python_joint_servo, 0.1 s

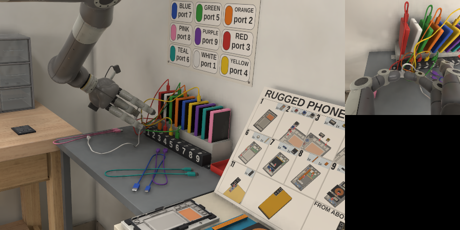R joints 26 84 50 101 65 -95 65, 733 1 91, 67 -47 -57, -52 -85 9, 7, tips 0 -17 158, 30 95 176, 0 13 160, -30 95 176. Torso joints 919. Base. Camera -263 -810 473, 80 53 -29, 56 -83 4
arm.servo_j([0.462, 1.459, 0.881, 1.766, 1.141, -1.665, 1.129])
arm.gripper.move(0.007)
arm.move_thumb(0.000, -0.017, 0.158)
arm.move_index(0.030, 0.095, 0.176)
arm.move_middle(0.000, 0.013, 0.160)
arm.move_ring(-0.030, 0.095, 0.176)
torso.move(0.919)
base.move(0.000, 0.000, 0.000)

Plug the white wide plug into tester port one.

arm.servo_j([0.470, 1.462, 0.853, 1.762, 1.060, -1.645, 1.134])
arm.gripper.move(0.000)
arm.move_thumb(0.000, -0.005, 0.151)
arm.move_index(0.030, 0.094, 0.176)
arm.move_middle(0.000, -0.005, 0.150)
